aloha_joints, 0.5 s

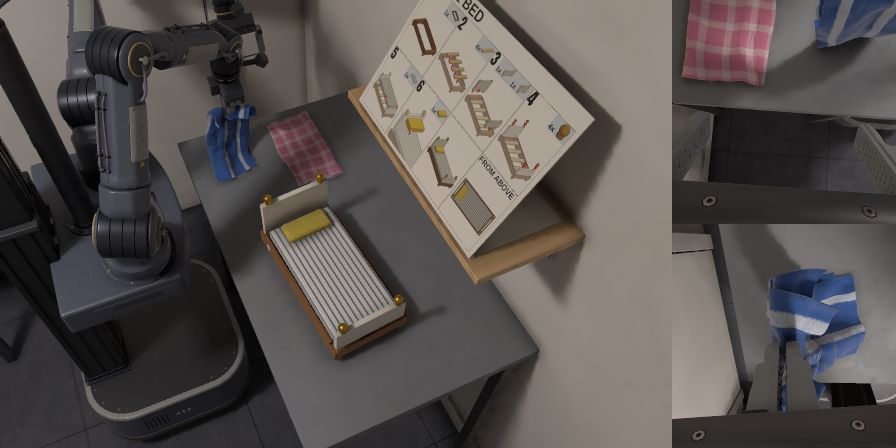R joints -68 49 -32 90 19 56 32, 374 142 928, 0 15 -99, 1 -99 -15, 3. L joints 67 47 80 93 -40 78 -72, 451 282 935, 0 -47 -88, -100 -1 0, 110. Torso joints 460. Base. Camera 138 -1022 2019, 25 54 -81, 91 -40 1
[1.168, 0.828, 1.401, 1.625, -0.696, 1.363, -1.262, 1.00, -1.191, 0.847, -0.558, 1.572, 0.327, 0.972, 0.554, 0.03, 0.460, 0.000, 0.000, 0.000]

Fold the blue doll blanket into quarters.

[1.168, 0.828, 1.401, 1.625, -0.696, 1.363, -1.262, 1.00, -1.243, 0.897, -0.593, 1.352, 0.266, 1.221, 0.666, 0.00, 0.460, 0.000, 0.000, 0.000]
